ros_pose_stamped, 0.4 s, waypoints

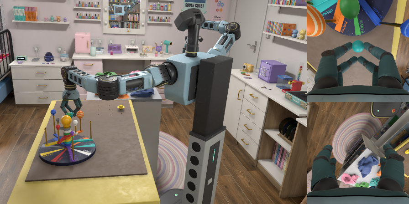R 354 -442 371, 0 0 -100, 0 100 0, 112, tips 19 -66 131, 19 66 131, -19 66 131, -19 -66 131. L 426 506 154, 0 -1 -100, 79 62 0, 21, tips 19 19 131, 19 -19 131, -19 -8 127, -19 7 128. Base. Camera -796 1267 766, 61 -71 -36, -74 -67 5
right_pose: {position: {x: 0.3540, y: -0.4422, z: 0.3712}, orientation: {x: 0.000, y: 1.000, z: -0.001, w: 0.001}}
right_gripper: {position: 0.1117}
right_thumb: {thumb_x: 0.0186, thumb_y: -0.0659, thumb_z: 0.1312}
right_index: {index_x: 0.0186, index_y: 0.0657, index_z: 0.1312}
right_middle: {middle_x: -0.0186, middle_y: 0.0657, middle_z: 0.1312}
right_ring: {ring_x: -0.0186, ring_y: -0.0657, ring_z: 0.1312}
left_pose: {position: {x: 0.4264, y: 0.5061, z: 0.1536}, orientation: {x: 0.438, y: 0.899, z: -0.003, w: 0.001}}
left_gripper: {position: 0.0212}
left_thumb: {thumb_x: 0.0193, thumb_y: 0.0186, thumb_z: 0.1310}
left_index: {index_x: 0.0186, index_y: -0.0188, index_z: 0.1313}
left_middle: {middle_x: -0.0186, middle_y: -0.0082, middle_z: 0.1275}
left_ring: {ring_x: -0.0186, ring_y: 0.0071, ring_z: 0.1276}
base: {forward: 0.0000, left: 0.0000, turn_left: 0.000}

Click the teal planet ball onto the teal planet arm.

right_pose: {position: {x: 0.3538, y: -0.4422, z: 0.3712}, orientation: {x: 0.000, y: 1.000, z: -0.002, w: 0.002}}
left_pose: {position: {x: 0.3637, y: 0.4975, z: 0.2289}, orientation: {x: 0.460, y: 0.888, z: 0.000, w: 0.000}}
left_gripper: {position: 0.0062}
left_thumb: {thumb_x: 0.0193, thumb_y: 0.0105, thumb_z: 0.1287}
left_index: {index_x: 0.0156, index_y: -0.0058, index_z: 0.1264}
left_middle: {middle_x: -0.0186, middle_y: -0.0076, middle_z: 0.1273}
left_ring: {ring_x: -0.0186, ring_y: 0.0067, ring_z: 0.1275}
base: {forward: -0.0001, left: 0.0000, turn_left: 0.000}
